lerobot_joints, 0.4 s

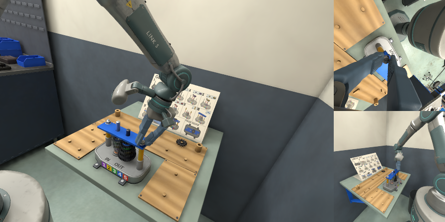R joints 51 24 109 6 66 -75, 315 -316 159, -12 31 -94, -33 88 33, 15. Torso joints 198. Base. Camera -104 -390 503, 89 0 -45, 8 -98 16
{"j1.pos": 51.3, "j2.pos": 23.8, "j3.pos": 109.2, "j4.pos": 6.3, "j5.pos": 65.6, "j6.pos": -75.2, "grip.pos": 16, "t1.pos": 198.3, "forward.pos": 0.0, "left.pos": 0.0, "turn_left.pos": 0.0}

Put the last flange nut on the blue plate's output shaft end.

{"j1.pos": 51.5, "j2.pos": 23.6, "j3.pos": 109.4, "j4.pos": 6.3, "j5.pos": 65.2, "j6.pos": -75.5, "grip.pos": 33, "t1.pos": 198.4, "forward.pos": 0.2, "left.pos": -0.1, "turn_left.pos": 0.0}
